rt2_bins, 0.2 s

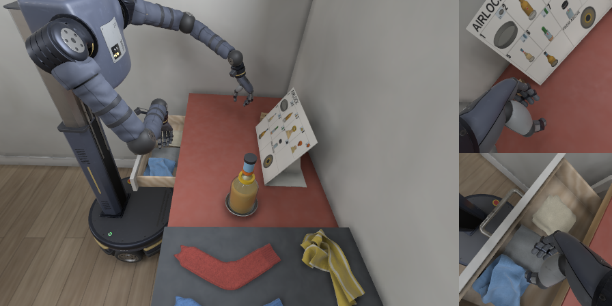R 207 53 743, 3 -53 -85, -3 85 -53, 36, tips 15 21 125, 21 72 125, 4 72 125, -13 73 121, -28 75 109. L 599 250 913, -25 5 -97, -95 20 25, 39, tips 15 -20 124, 21 -74 126, 4 -74 125, -13 -74 122, -27 -76 109. Base. Camera 492 -847 1572, 5 73 -69, 100 1 8

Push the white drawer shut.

0 128 128 135 134 128 128 159 128 128 128 128 128 128 128 128 128 128 128 128 128 128 128 128 128 128 128 128 128 152 128 128 128 128 128 128 128 128 128 128 128 128 128 128 128 128 128 128
